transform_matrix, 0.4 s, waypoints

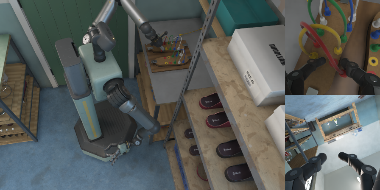R -78 -311 412, -99 9 -7, -11 -95 30, 22, tips 0 -21 145, 23 103 129, 0 19 147, -23 103 129. L 570 136 848, 56 10 -82, 0 -99 -12, 28, tips 0 25 145, 23 -103 129, 0 -21 147, -23 -98 133. Base. Camera -141 -899 2089, 26 47 -84, 90 -42 4
right matrix: 0.038 -0.110 -0.993 -0.078 -0.305 -0.948 0.093 -0.311 -0.951 0.300 -0.070 0.412; gripper: 0.022; thumb: 0.000 -0.021 0.145; index: 0.023 0.103 0.129; middle: 0.000 0.019 0.147; ring: -0.023 0.103 0.129
left matrix: 0.828 -0.002 0.560 0.570 -0.071 -0.992 0.100 0.136 0.556 -0.122 -0.822 0.848; gripper: 0.028; thumb: 0.000 0.025 0.145; index: 0.023 -0.103 0.129; middle: 0.000 -0.021 0.147; ring: -0.023 -0.098 0.133
base: 0.000 0.000 0.000

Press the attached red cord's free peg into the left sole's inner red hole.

right matrix: 0.039 -0.111 -0.993 -0.079 -0.306 -0.947 0.093 -0.311 -0.951 0.300 -0.071 0.412; middle: 0.000 0.019 0.146
left matrix: 0.828 -0.002 0.561 0.570 -0.071 -0.992 0.100 0.131 0.556 -0.123 -0.822 0.850; gripper: 0.038; thumb: 0.000 0.030 0.145; index: 0.023 -0.103 0.130; middle: 0.000 -0.025 0.147; ring: -0.023 -0.102 0.129
